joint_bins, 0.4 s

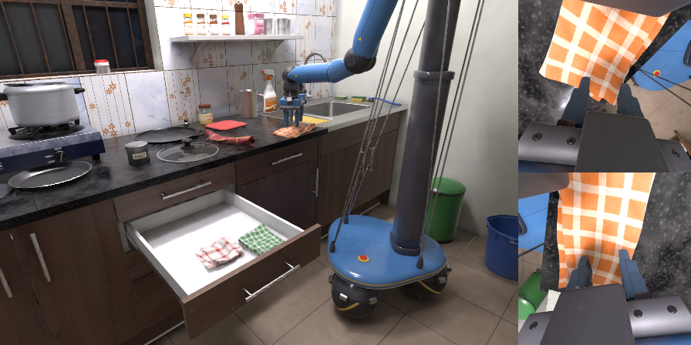R joints -6 1 88 7 -89 -76, 433 -153 855, -1 11 -99, 99 -14 -3, 39. L joints -32 13 73 5 -84 -66, 439 -36 855, -2 -9 -100, -99 14 1, 40. Torso joints 818. Base. Camera 267 1377 1182, 22 -90 -37, -97 -22 -4

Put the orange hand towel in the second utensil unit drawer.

138 139 118 133 122 68 106 123 118 145 129 130 183 107 128 128 128 128
